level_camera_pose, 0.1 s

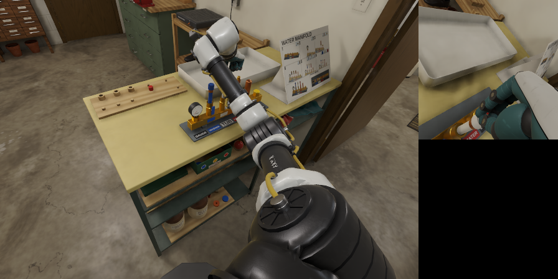R 82 393 710, 1 100 8, 41 -7 91, 0, tips 16 46 123, 25 52 126, 5 49 124, -10 40 60, -21 40 54. Base. Head -50 44. Camera 606, 4 72 69, 100 -5 0
R520598428501600508541493591000t500500500i500500500m500500500r500500500l500500500 B500500500 E500500

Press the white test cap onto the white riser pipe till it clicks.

R520600427502600505541495591000t501510496i497492497m500494497r500501497l500500499
